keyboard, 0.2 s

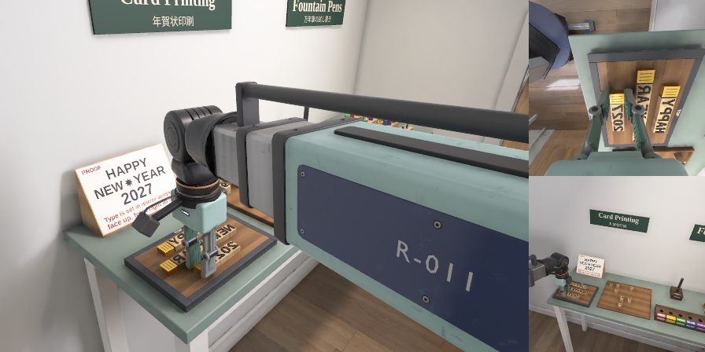R -87 398 468, 0 100 0, -78 0 62, 23. Base. Camera 434, 2 44 90, 100 -5 0

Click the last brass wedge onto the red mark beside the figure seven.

> f7 x23
